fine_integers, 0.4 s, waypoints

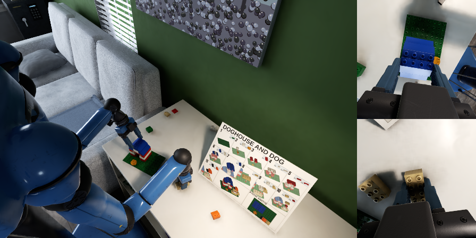R 459 -180 18, 0 0 -100, -27 -96 0, 30. L 399 117 110, 15 -40 -91, -94 -34 -1, 62. Base. Camera 126 -548 978, 45 53 -72, 76 -65 0
45863,-18036,1795,-31085,4340,-55,3044,39861,11737,11030,23273,-16408,5235,6244,0,0,0

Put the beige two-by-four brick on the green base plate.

45792,-18118,1763,-31088,4340,-23,2099,39761,11757,10178,23307,-16383,5209,5260,-35,-10,3
